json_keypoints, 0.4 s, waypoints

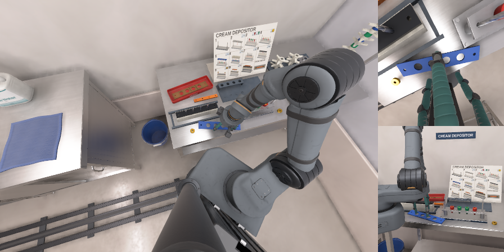R 327 204 55, 8 9 -99, 90 -43 3, 85. Base. Camera -15 202 765, 29 21 -93, 59 -81 0
{"arm": {"points": [318.0, 192.7, 173.7, 279.8, 226.0, 52.8, 375.1, 181.0, 56.3]}, "base": [0.0, 0.0, 0.000]}

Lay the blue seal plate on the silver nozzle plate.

{"arm": {"points": [317.0, 195.3, 140.9, 280.9, 230.1, 19.8, 375.6, 184.3, 24.2]}, "base": [0.0, 0.1, 0.000]}
